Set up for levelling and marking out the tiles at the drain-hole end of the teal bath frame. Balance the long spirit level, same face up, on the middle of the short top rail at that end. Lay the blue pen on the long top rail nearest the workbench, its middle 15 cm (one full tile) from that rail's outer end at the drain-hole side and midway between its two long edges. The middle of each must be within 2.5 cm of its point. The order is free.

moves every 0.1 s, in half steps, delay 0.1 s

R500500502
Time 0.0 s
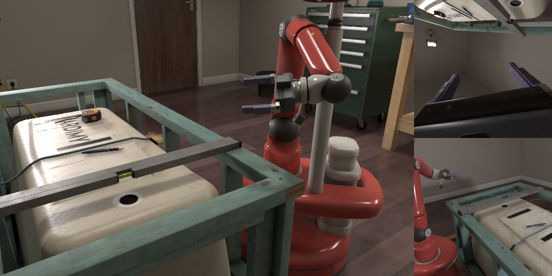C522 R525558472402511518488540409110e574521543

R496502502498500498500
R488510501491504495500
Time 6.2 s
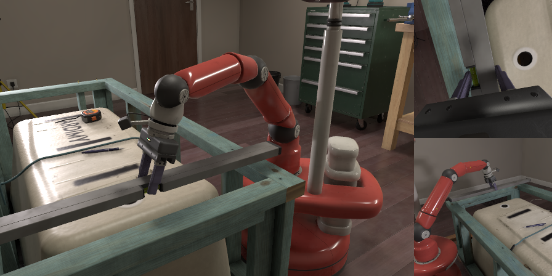C522 R469601417471594482447500584052e536552500

R552524429
R537526451
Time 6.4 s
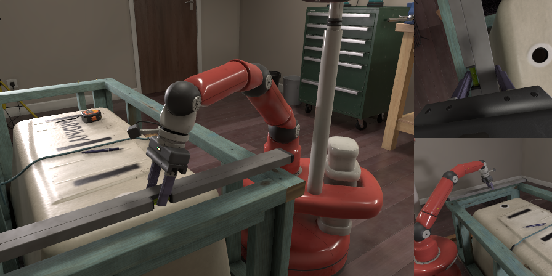C522 R474603410471594482446499584052e537556495

R518516478
R507502493
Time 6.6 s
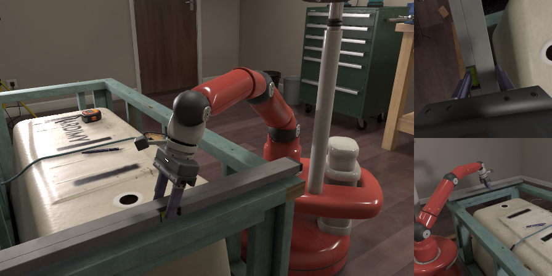C522 R477607406471594482446500584052e538558493

hold
hold
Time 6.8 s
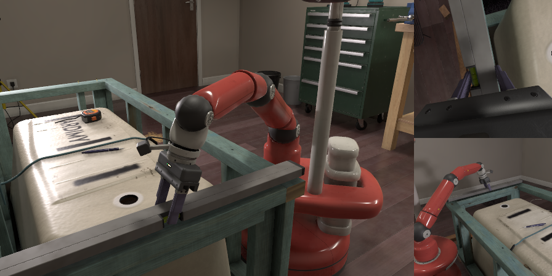C522 R477607405471594481446500584052e537559492

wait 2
R502494504
hold
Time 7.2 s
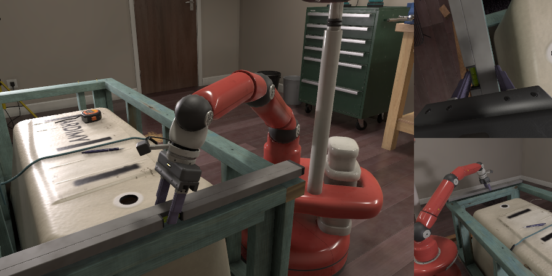C522 R477607405471594481446500584052e538559493

R500494504
hold
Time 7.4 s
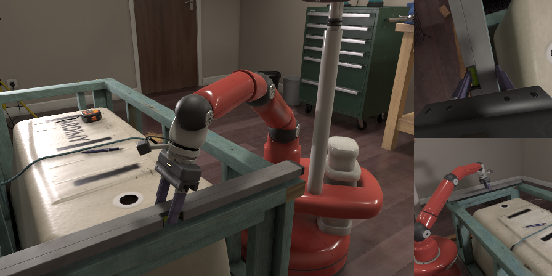C522 R477607405471594481446500584052e538558493

hold
hold
R504502502
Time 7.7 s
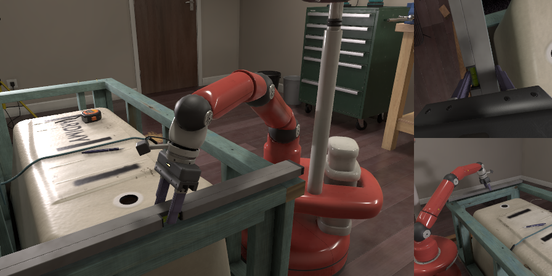C522 R477607406471594481446500584052e537558493

R504510502
R502514504
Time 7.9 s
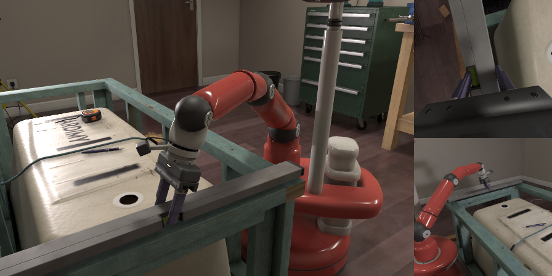C522 R477609405471594481446500584052e538558493

R502512504
R502506504
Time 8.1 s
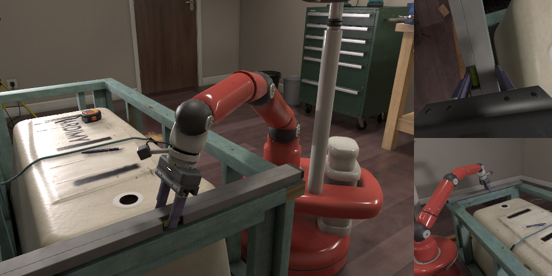C522 R477610406471594481446500584052e538558493

hold
hold
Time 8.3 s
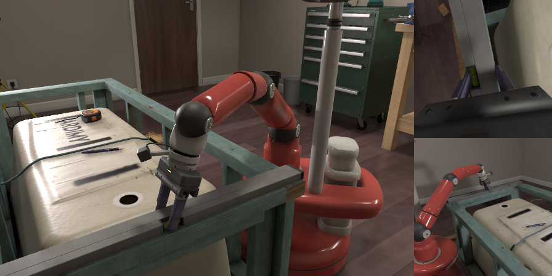C522 R477611406471594481446500584052e538558493

R502500500498500500524
hold
R500500502
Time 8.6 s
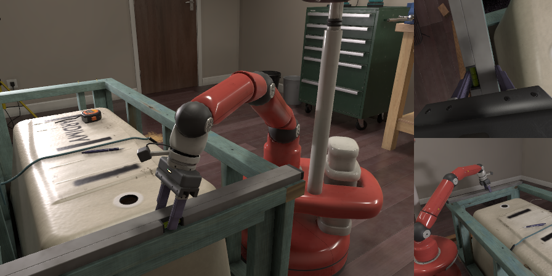C522 R477611406471594481446500584064e538558493

hold
hold
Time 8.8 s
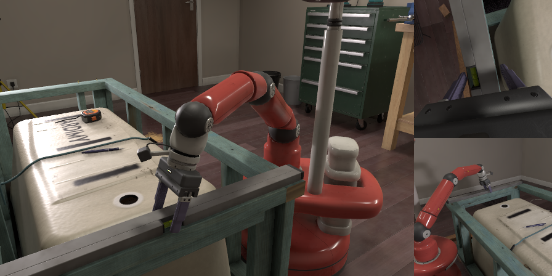C522 R477611406471594481446501584076e538558493

hold
R511472507
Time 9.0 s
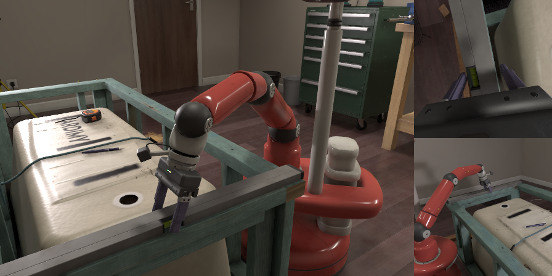C522 R477611406471594481446500584076e538558493

R516444518
R509426543500502502500
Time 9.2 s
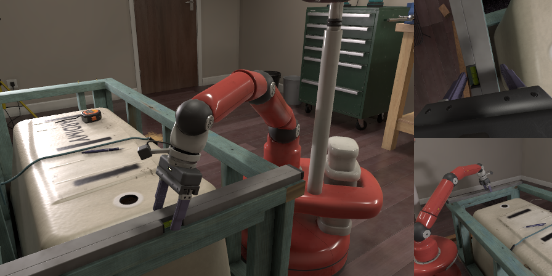C522 R478606407471594480446501584076e539555495

R492436571502504500495e515450543
R469458592500506500500
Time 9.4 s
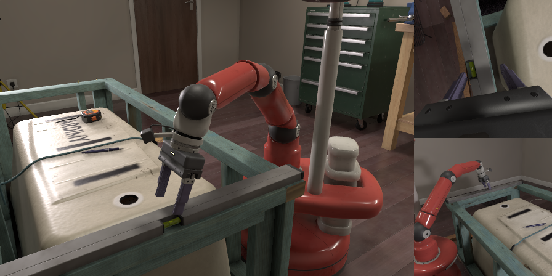C522 R478599414470594481447500585073e541549500

R453484600500506500496
R444502601500506500500
